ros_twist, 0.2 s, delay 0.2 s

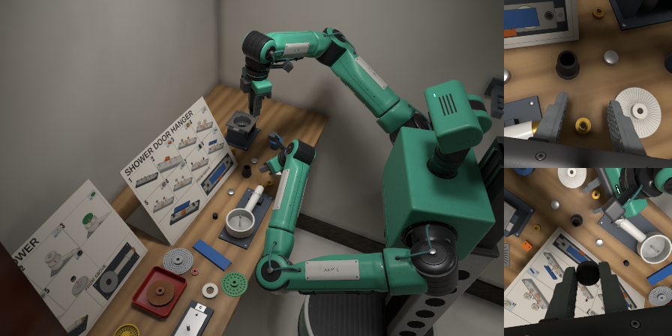R 592 -145 343, 1 0 -100, -56 83 0, 25. L 530 -160 87, 48 -39 -78, -63 -78 0, 43. Camera 471 818 1100, 8 -68 -72, -98 -17 5

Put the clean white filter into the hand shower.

right_twist: {linear: {x: 0.000, y: -0.002, z: 0.000}, angular: {x: 0.00, y: 0.00, z: 0.00}}
right_gripper: {position: 0.000}
left_twist: {linear: {x: -0.062, y: -0.131, z: -0.093}, angular: {x: 0.02, y: 0.01, z: -0.32}}
left_gripper: {position: 0.043}
